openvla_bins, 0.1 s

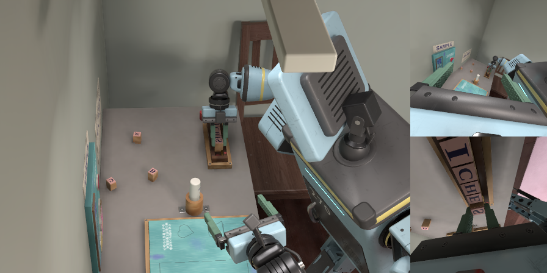R 46 19 2183, 0 96 28, 99 -3 10, 26. L 63 153 1354, -37 -49 79, 93 -29 25, 110. Base. Camera 1550, 4 -74 -67

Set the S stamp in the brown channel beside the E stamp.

128 129 129 128 128 128 41 128 128 128 128 128 128 255 128 128 128
